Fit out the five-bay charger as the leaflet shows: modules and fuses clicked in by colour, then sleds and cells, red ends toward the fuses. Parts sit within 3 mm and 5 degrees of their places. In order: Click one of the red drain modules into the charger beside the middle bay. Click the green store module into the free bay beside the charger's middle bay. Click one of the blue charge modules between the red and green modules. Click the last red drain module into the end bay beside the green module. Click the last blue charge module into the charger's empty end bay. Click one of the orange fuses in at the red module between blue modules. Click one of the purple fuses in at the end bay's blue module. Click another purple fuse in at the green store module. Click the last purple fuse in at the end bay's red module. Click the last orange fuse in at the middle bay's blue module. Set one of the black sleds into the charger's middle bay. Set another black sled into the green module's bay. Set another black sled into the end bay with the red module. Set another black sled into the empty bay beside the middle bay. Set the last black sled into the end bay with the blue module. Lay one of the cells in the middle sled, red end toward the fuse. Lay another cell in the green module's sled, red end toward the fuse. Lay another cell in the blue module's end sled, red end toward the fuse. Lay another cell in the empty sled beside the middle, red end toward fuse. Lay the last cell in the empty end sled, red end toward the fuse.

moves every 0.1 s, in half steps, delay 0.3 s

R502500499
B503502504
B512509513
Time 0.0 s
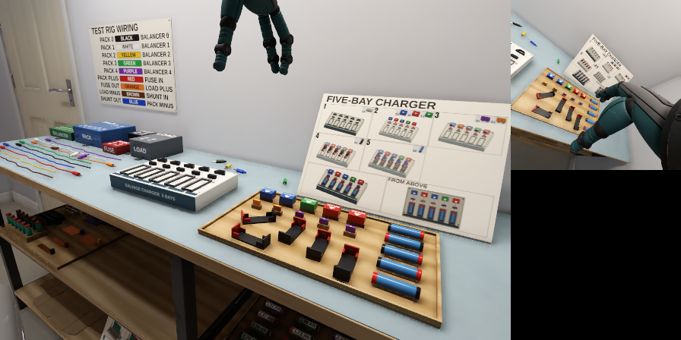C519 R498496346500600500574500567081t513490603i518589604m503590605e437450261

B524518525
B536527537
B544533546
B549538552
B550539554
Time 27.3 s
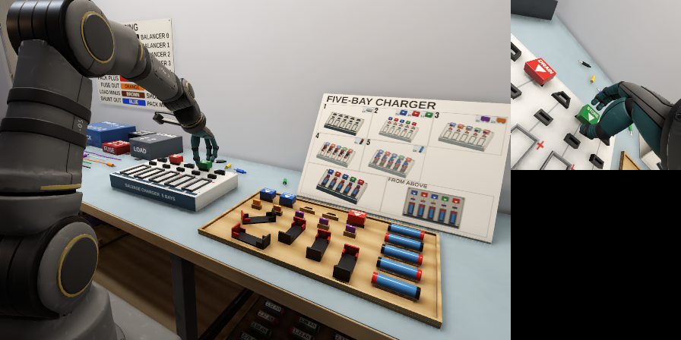C519 R465555443500600501547499588039t512514604i518566605m503566605e443490343

R624488425
R630496419498504501500
R633500418500504500500
R633502418
R633508418500504500500
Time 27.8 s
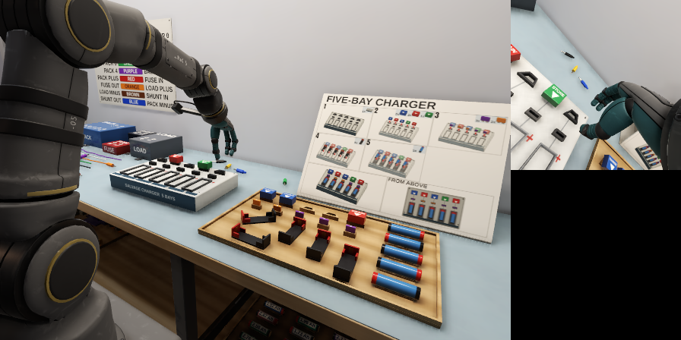C519 R484550431500600501548500588038t513514604i518564605m503565605e446487335

R632518419
R626536421499504498500
R616554428499504498500
R591568445
R562570463
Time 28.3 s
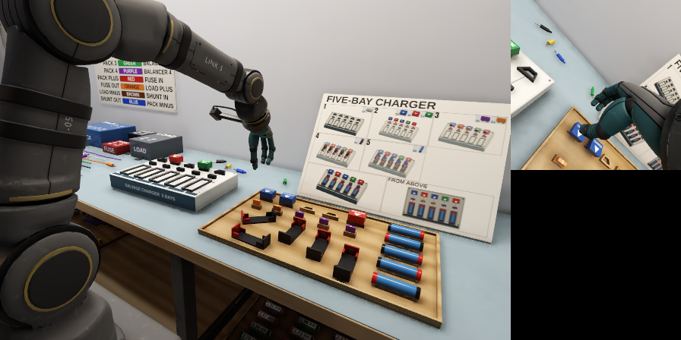C519 R509552415499600501550500586038t513514604i518564605m503565605e451487332

R532556480500502500500
hold
hold
hold
hold
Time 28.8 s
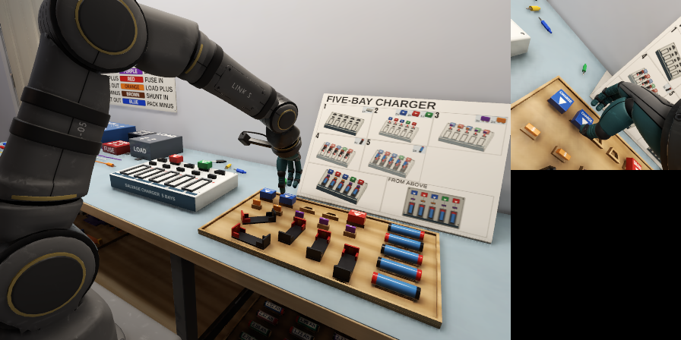C519 R521563408500600500552500586038t513514604i518564605m503565605e457489334

hold
hold
hold
hold
R498500501
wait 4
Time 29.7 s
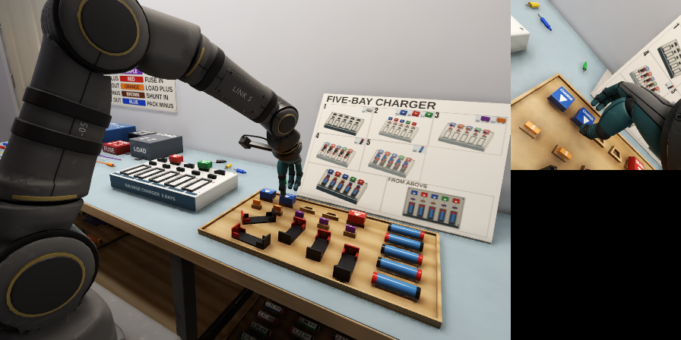C519 R521564408500600500552500585038t513514604i518564605m503565605e457489334

R502508499
R504516498
R504524498
R502526499
R500524500
R500518500
hold
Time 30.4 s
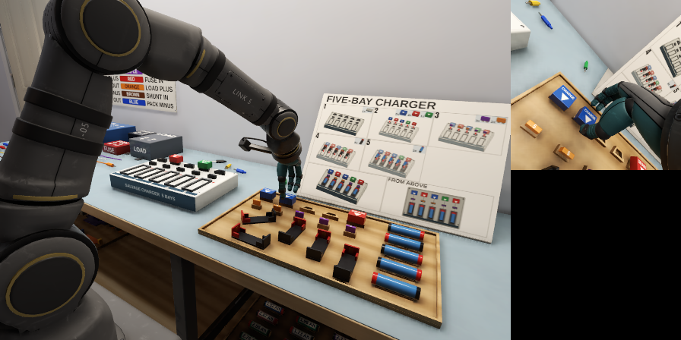C519 R521566408500600500552500585038t513514604i518564605m503565605e458489335

R502506499
hold
hold
hold
Rt500502500i500498500m500497500
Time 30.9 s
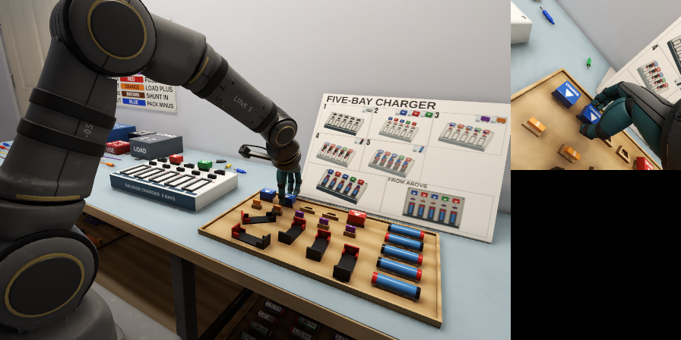C519 R521569408500600501552500585038t513514604i518564605m503565605e458490335

Rt500508500i500492500m500492500
Rt500511500i500489500m500488500
Rt500511500i500489500m500490500
Rt500503500i500495500m500495500
Rt500503499i499498499m500499499
Rt501511497i499494498m500497498
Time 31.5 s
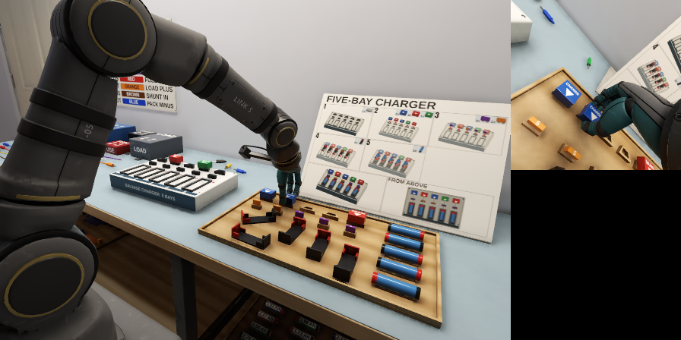C519 R521569408500600500552500585023t513521605i518556606m503556606e459490335

Rt502519494i499490496m500495497
R500496500t502520494i500489496m500494497
R500478500t502520494i500487496m501492498
R496456502
R478428515
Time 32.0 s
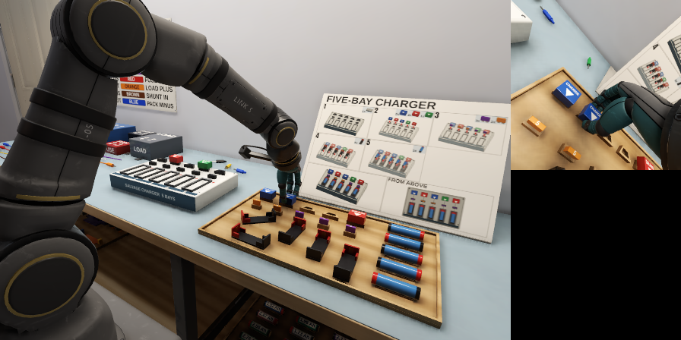C519 R521569408500600500552500585021t513522604i518555605m503555605e459490335

R454408529500498500500
R423412548
R399426562498496501500
R384448572
R375466576500496500500
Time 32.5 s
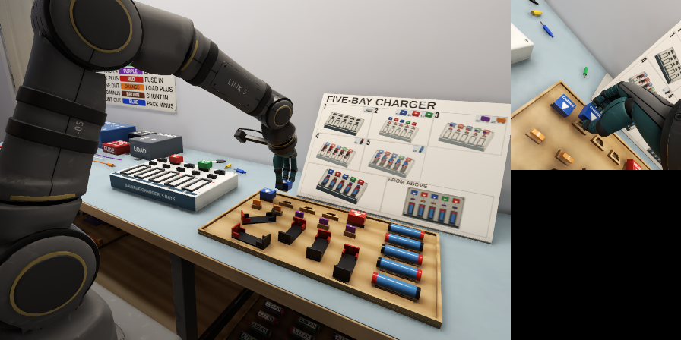C519 R516557411500600500551500586021t513522604i518555605m504555606e454487332

R372480580
R370488581500496500500
R368494581
R368498581501496502500
R367500580
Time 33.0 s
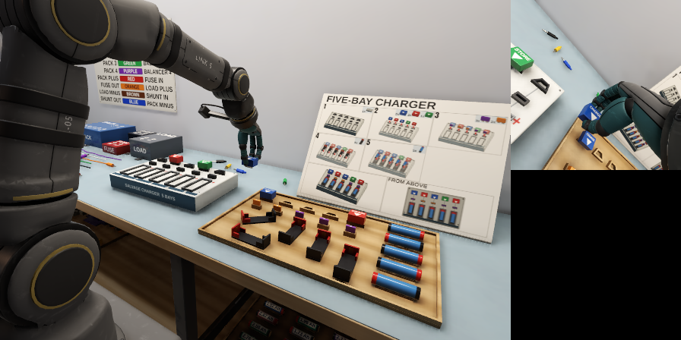C519 R493550426500600500549500587021t513522604i518555605m504555606e448487333

R367500580503496501500e467516547
R369506579
R375514576502496499500
R397530563
R426544545
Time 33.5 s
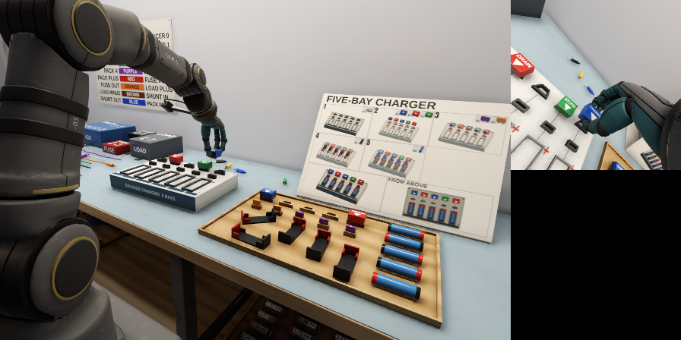C519 R467550441499600500547500588021t513522604i518555605m504555606e443489341

R459538525501498502500
R481524511
hold
hold
R502500499500500500500
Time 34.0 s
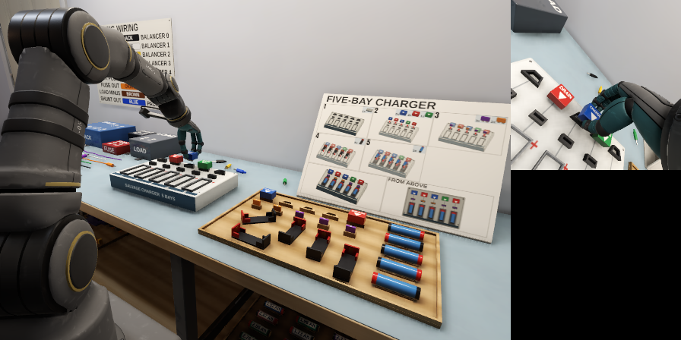C519 R453556450500600501546500589021t513522604i518555605m504555606e438493348

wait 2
R503502501499502498500
R504506503498502496500
R504510503
R503512501
R502514499
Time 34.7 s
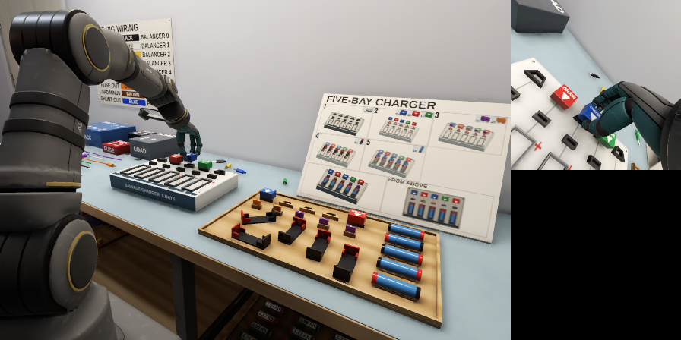C519 R453557450500600500546500589021t513522604i518555605m504555606e438493349

R502514499
hold
hold
R502506499497500499500
hold
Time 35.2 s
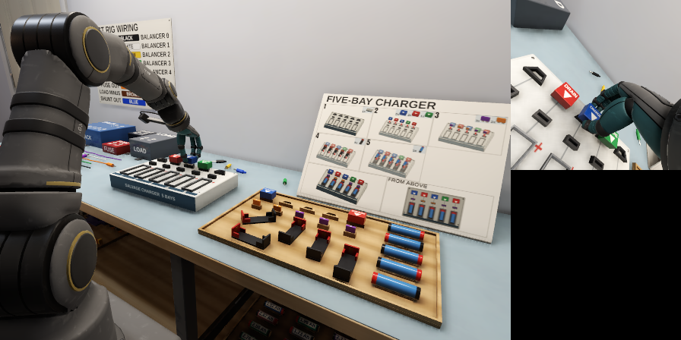C519 R453559450501600500547499588021t513521604i518554605m504555606e438494350

hold
hold
R502510499t503525491i499486495m500491496
R502514499t505537482i498477490m500486493
R502520499t506542477i498474487m500484492
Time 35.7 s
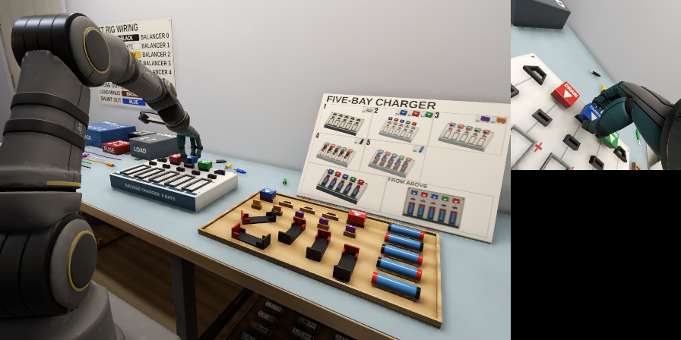C519 R453559450501600499547500588021t513521604i518554605m504555606e438494350

R502526499t506542476i497472487m500483492
R500530500i496473487
R502534499
R503532501
hold
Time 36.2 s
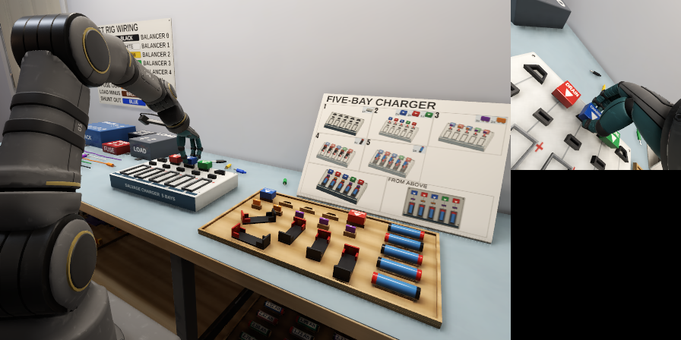C519 R453560450502600500547500588019t513523604i519554605m503554605e438494350

R501518502t505541478m501484494
R501506502
R501504502
R500504500t505540479i498474487m500485493
Rt505538481i498475489m500486494
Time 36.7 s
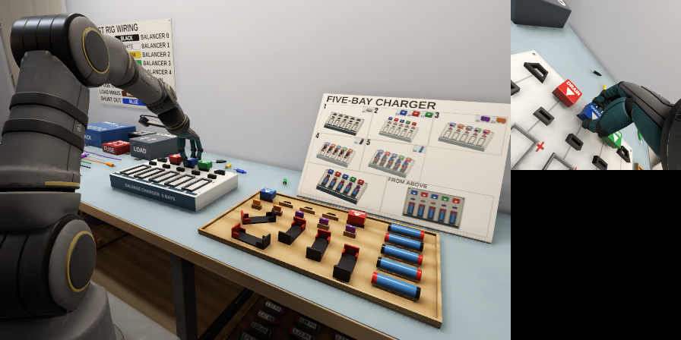C519 R453560450502600500547499588019t513522604i519554605m504554605e438494351

Rt504537482i498476489
Rt504536483i499477490m500487494
Rt504535484
Rt503527490i499483494m500490496
R500504500t501510498i498494498m500497499
Rt500500499i499501500m501500500
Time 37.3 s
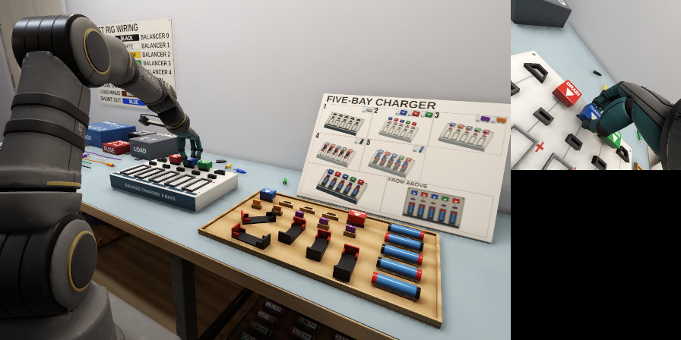C519 R453560450502600499547500588020t513521604i519554605m503554605e438494350

Rt500499500i499501500m501501500
Rt500499500i500502500m501502500
R501502497t500499500i500502500m500503500
R501500497t500496500i500506500m500506500
R501492497t500493500i500510500m499509500
R501484497t500495500i500507500m499507500
R501470497
